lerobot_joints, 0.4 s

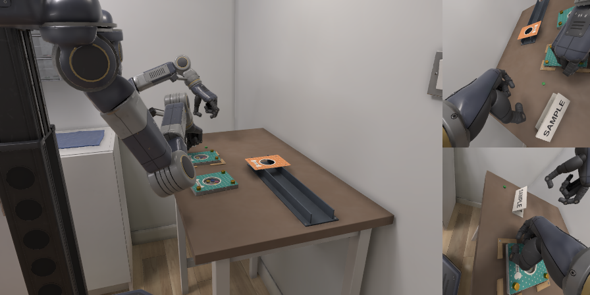R joints -16 32 -56 91 18 -71 14, 326 199 16, 0 0 -100, 46 89 0, 4, tips 17 33 105, 18 62 108, 6 43 74, -10 40 66, -21 39 59. L joints 85 55 -72 98 80 -82 -41, 432 339 102, 0 0 -100, -71 70 -1, 25, tips 17 -19 106, 16 -74 108, 6 -43 74, -10 -40 66, -22 -39 59. Torso joints 606. Base. Camera 166 -839 416, 25 90 -34, 96 -27 -1
{"right_j1.pos": -15.9, "right_j2.pos": 31.7, "right_j3.pos": -56.0, "right_j4.pos": 90.6, "right_j5.pos": 18.3, "right_j6.pos": -71.4, "right_j7.pos": 13.7, "right_grip.pos": 5, "right_thumb_x.pos": 17.5, "right_thumb_y.pos": 33.4, "right_thumb_z.pos": 105.2, "right_index_x.pos": 18.0, "right_index_y.pos": 62.3, "right_index_z.pos": 107.7, "right_middle_x.pos": 6.1, "right_middle_y.pos": 43.1, "right_middle_z.pos": 73.7, "right_ring_x.pos": -10.1, "right_ring_y.pos": 40.4, "right_ring_z.pos": 65.7, "right_little_x.pos": -21.4, "right_little_y.pos": 39.1, "right_little_z.pos": 59.2, "left_j1.pos": 85.1, "left_j2.pos": 54.5, "left_j3.pos": -71.6, "left_j4.pos": 98.4, "left_j5.pos": 80.2, "left_j6.pos": -81.7, "left_j7.pos": -41.1, "left_grip.pos": 26, "left_thumb_x.pos": 16.6, "left_thumb_y.pos": -19.4, "left_thumb_z.pos": 106.3, "left_index_x.pos": 16.3, "left_index_y.pos": -74.4, "left_index_z.pos": 107.9, "left_middle_x.pos": 6.3, "left_middle_y.pos": -43.3, "left_middle_z.pos": 74.2, "left_ring_x.pos": -10.1, "left_ring_y.pos": -40.0, "left_ring_z.pos": 65.9, "left_little_x.pos": -21.5, "left_little_y.pos": -38.7, "left_little_z.pos": 59.1, "t1.pos": 605.9, "forward.pos": 0.0, "left.pos": 0.0, "turn_left.pos": 0.0}

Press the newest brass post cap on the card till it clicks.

{"right_j1.pos": -15.6, "right_j2.pos": 33.0, "right_j3.pos": -56.8, "right_j4.pos": 92.1, "right_j5.pos": 19.1, "right_j6.pos": -73.3, "right_j7.pos": 15.0, "right_grip.pos": 8, "right_thumb_x.pos": 18.0, "right_thumb_y.pos": 30.5, "right_thumb_z.pos": 107.3, "right_index_x.pos": 18.2, "right_index_y.pos": 62.4, "right_index_z.pos": 107.6, "right_middle_x.pos": 6.0, "right_middle_y.pos": 43.3, "right_middle_z.pos": 74.0, "right_ring_x.pos": -10.2, "right_ring_y.pos": 40.4, "right_ring_z.pos": 65.4, "right_little_x.pos": -21.3, "right_little_y.pos": 39.0, "right_little_z.pos": 59.2, "left_j1.pos": 85.2, "left_j2.pos": 54.5, "left_j3.pos": -71.6, "left_j4.pos": 98.6, "left_j5.pos": 80.2, "left_j6.pos": -81.8, "left_j7.pos": -41.0, "left_grip.pos": 26, "left_thumb_x.pos": 15.9, "left_thumb_y.pos": -18.7, "left_thumb_z.pos": 106.8, "left_index_x.pos": 16.3, "left_index_y.pos": -74.3, "left_index_z.pos": 107.0, "left_middle_x.pos": 6.3, "left_middle_y.pos": -43.3, "left_middle_z.pos": 74.3, "left_ring_x.pos": -10.2, "left_ring_y.pos": -39.9, "left_ring_z.pos": 66.0, "left_little_x.pos": -20.7, "left_little_y.pos": -38.8, "left_little_z.pos": 58.7, "t1.pos": 605.9, "forward.pos": 0.0, "left.pos": 0.0, "turn_left.pos": 0.0}
